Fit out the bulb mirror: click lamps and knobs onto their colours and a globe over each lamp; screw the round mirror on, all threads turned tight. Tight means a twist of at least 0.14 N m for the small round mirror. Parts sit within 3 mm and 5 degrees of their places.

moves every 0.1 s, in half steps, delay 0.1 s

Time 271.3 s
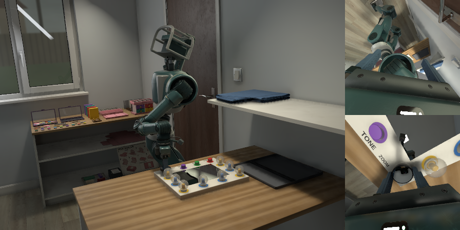C512 R485645606500600500505500400052e452605671 L501552819522582447589461477110e527486789

R500500500498602500500e496494501
R500500500498600500500e498496502
R500500500500602500500e500500500
R500500502500602500500e498500500
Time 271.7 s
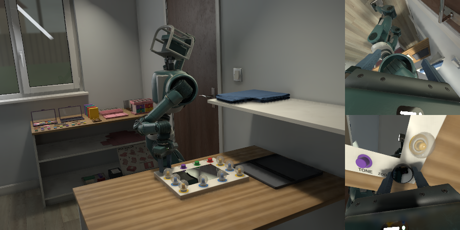C512 R485645606500600500434500425052e452605671 L501552819522582447589461477110e527486789

R500500502498602500500e502502502
R500500502500600500500e504504503
R500500502500602500500e502500500
R500500502500602500500e496496499
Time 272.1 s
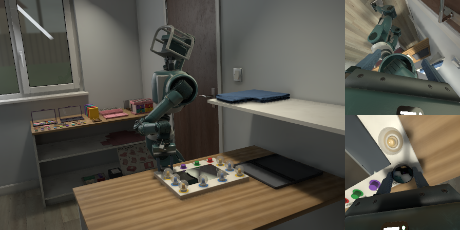C512 R485645605500600500400500493052e452605671 L501552819522582447589461477110e527486789

R500500502500602500500e498498500
R500500502500600500500e500500500
R500500502500600500500e500498500
R500500500500602500500e496496499
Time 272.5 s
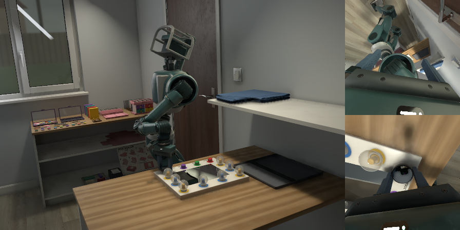C512 R485645606500600500424500566052e452605671 L501552819522582447589461477110e527486789

R500500500500602500500e502504500
R500500500500602500500e504506503
R500500500498602500500e500498502
R500500500498602500500e498496502
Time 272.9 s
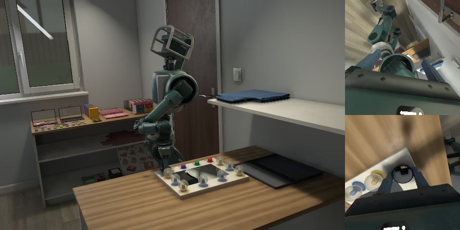C512 R485645606500600500492500600052e452605671 L501552820522582447589461477110e527486789

R500500500498602500500e500500500
R500500500500578500500e498500500
R500500500500536500500
hold
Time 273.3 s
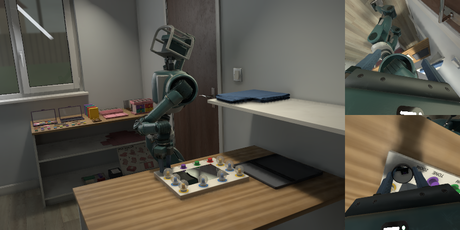C512 R485645606500600501553499585052e452605671 L501552820522581447589461477110e527486789

hold
R500500500500500500510
hold
hold
hold
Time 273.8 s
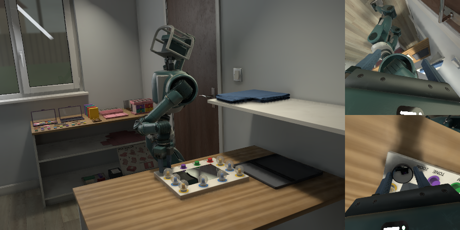C512 R485645606500600501554500584061e452605671 L501552820522582447589461477110e527486789

R500500500500492500500
R500500500500456500500
R500500500500420500500
R500500500500402500500
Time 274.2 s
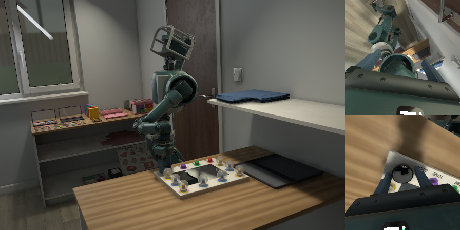C512 R485646606500600500541500591062e451603671 L501552820522582447589461477110e527486789

R500500500500398500500e480472495
R500500500500398500500e494490499
R500500500502400500500e500500500
R500500502502400500500e502502500
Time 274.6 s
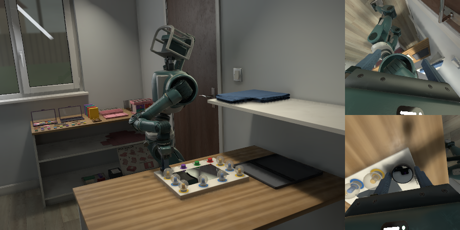C512 R485646606500600500467500594062e447597669 L501552820522582447589461477110e527486789

R500500500500398500500e500502502
R500500500500398500500e500502502
R500500500502400500500e500500500
R500500500502398500500e500500500
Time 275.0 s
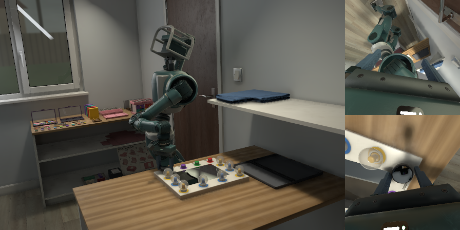C512 R485646606500600500410500544062e447597670 L501552820522581446589461477110e527486789

R500500500500398500500e502502502
R500500500500398500500e502502502
R500500500500398500500e496494499
R500500500500398500500e498498500
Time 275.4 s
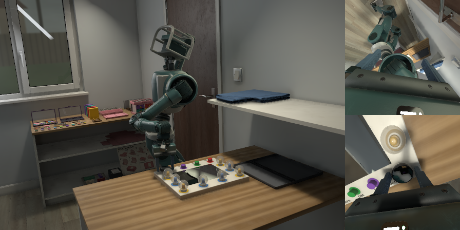C512 R485645606500600500405500468062e447598670 L501552820522582447589461477110e527486789

R500500500502400500500e502504500
R500500500502398500500e500498498
R500500500500398500500e500500500
R500500500500396500500e502506502
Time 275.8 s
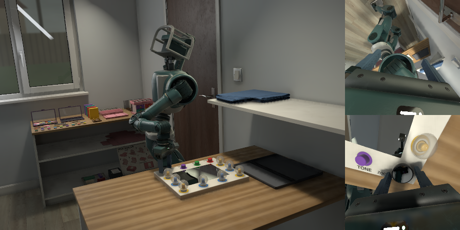C512 R485646606500600500454500411062e447597669 L501552820522582447589461477110e527486789

R500500500500398500500e500498500
R500500500502400500500e500498500
R500500500502398500500e498496498
R500500500500398500500e498498500
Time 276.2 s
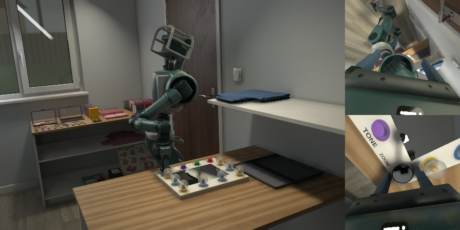C512 R485646606500600500530500405062e447597670 L501552820522582447589461477110e527486789

R500500500500398500500e502504502
R500500500500398500500e500500500
R500500500502406500500e500500498
R500500500502442500500
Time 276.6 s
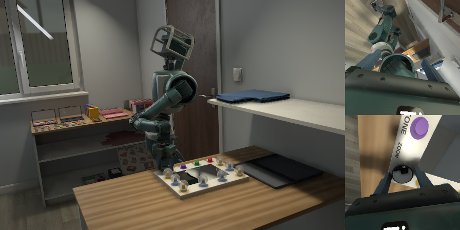C512 R485646606500600500589500454062e446597670 L501552820522581447589461477110e527486789

hold
hold
R500500500498500500488
hold
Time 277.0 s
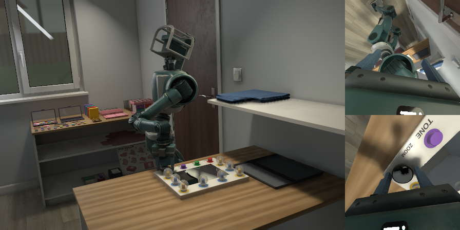C512 R485646606500600501598500478062e446597669 L501552820522582447589461477110e527486789

hold
hold
R500500500500508500500
R500500500500544500500e514522504
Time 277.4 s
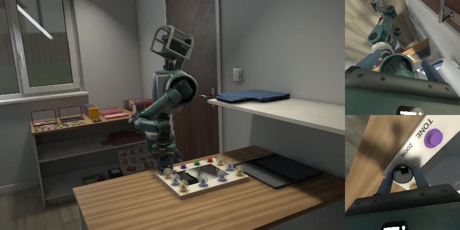C512 R485646606500600500598500479052e446597670 L501552820522582447589461477110e527486789

R500500500500582500500
R500500500500598500500e531542508
R500500500500602500500e523532507
R500500500500602500500e512514504
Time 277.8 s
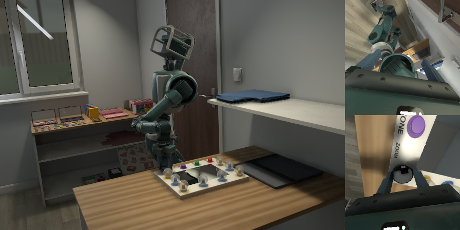C512 R485646606500600500574500433052e451603671 L501552819522582447589461477110e527486789

R500500500498602500500e504504503
R500500500498602500500e496496499
R500500500500602500500e494494499
R500500500500602500500e500498500
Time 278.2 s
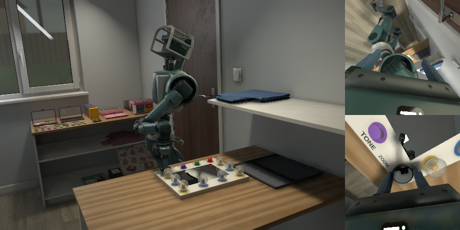C512 R485646606500600500504500400052e452605671 L501552819522581447589461477110e527486789

R500500500498604500500e502502502
R500500500498602500500e502502502
R500500500500602500500e502504502
R500500500500602500500e502502500
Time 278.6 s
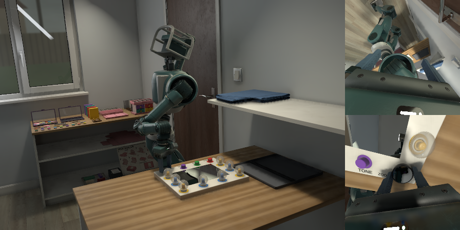C512 R485646606500600500432500426052e452605671 L501552819522581447589461477110e527486789

R500500500498602500500e498498502
R500500502498602500500e496496501
R500500502500602500500e498498500
R500500502500602500500e500500498
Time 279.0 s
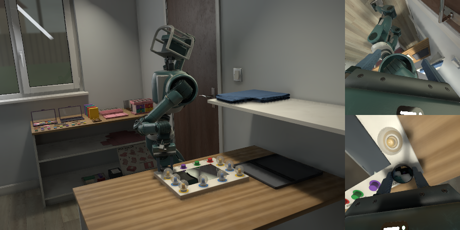C512 R485646606500600500400500495052e452605671 L501552819522581447589461477110e527486789

R500500500500602500500e498496500
R500500500500604500500e504504501
R500500500500604500500e506506501
R500500500500602500500e498500500
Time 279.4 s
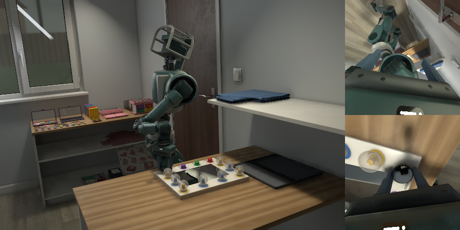C512 R485646606500600500426500567052e452605671 L501552820522582447589461477110e527486789

R500500500500602500500e496496499
R500500500498602500500e500500502
R500500500498598500500e500500502
R500500500500584500500e496496499
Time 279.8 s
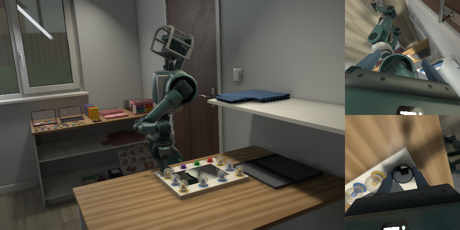C512 R485646606500600500495500600052e452605671 L501552819522582447589461477110e527486789

R500500500500566500500e496494499
R500500500498548500500
R500500500498536500500
R500500500500522500500
